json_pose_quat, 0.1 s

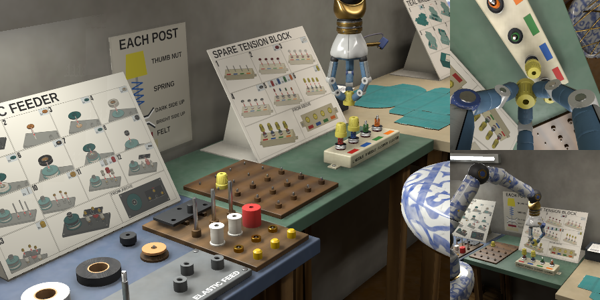R 450 -321 151, -1 1 -100, -25 97 1, 18, tips 0 -17 146, 16 9 146, -14 9 146. Base. Camera -34 1266 582, 44 -84 -32, -89 -45 -4
{"arm": {"position": [0.450, -0.321, 0.151], "rotation": [0.003, 0.126, -0.992, -0.004], "gripper": 0.018, "thumb": [0.000, -0.017, 0.146], "index": [0.016, 0.009, 0.146], "middle": [-0.014, 0.009, 0.146]}, "base": [0.000, 0.000, 0.000]}

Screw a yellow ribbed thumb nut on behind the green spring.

{"arm": {"position": [0.431, -0.357, 0.152], "rotation": [0.003, 0.208, -0.978, -0.003], "gripper": 0.003, "thumb": [0.000, -0.008, 0.142], "index": [0.003, 0.001, 0.139], "middle": [-0.002, 0.003, 0.140]}}
